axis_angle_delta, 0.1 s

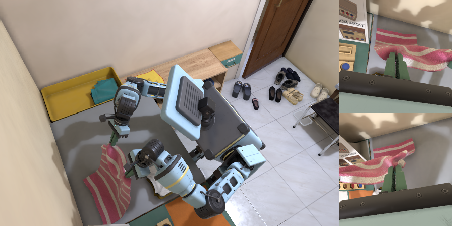R 604 -89 681, 48 17 -86, 10 -98 -14, 4. L 600 90 686, 50 -16 -85, -7 -99 15, 4. Base. Camera 695 567 1754, -31 -52 -80, -88 46 4

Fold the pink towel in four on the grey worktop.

right position: 0.0 0.0 0.0; rotation: 0.78 0.11 0.62 0.1; gripper: 0.0
left position: 0.0 0.0 0.0; rotation: -0.95 0.18 -0.24 0.1; gripper: 0.0
base: 0.0 0.0 0.0
